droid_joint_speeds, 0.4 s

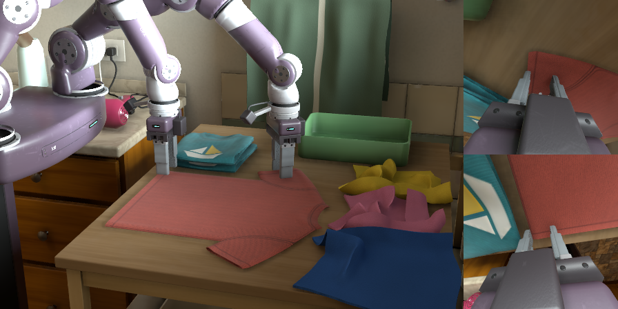R joints -51 28 26 97 0 28 50, 306 110 835, 0 1 -100, 0 -100 -1, 38. L joints -2 50 13 70 0 46 33, 558 172 830, -1 0 -100, 51 -86 0, 42. Torso joints 654. Base. Camera 850 -1221 1383, -26 90 -34, 96 28 -1

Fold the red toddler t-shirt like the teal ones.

[0.01, 0.03, 0.03, 0.00, 0.00, -0.06, -0.01, 0.60, 0.00, 0.05, 0.01, -0.03, 0.00, -0.03, 0.00, 0.55, 0.000, 0.000, 0.000, 0.000]
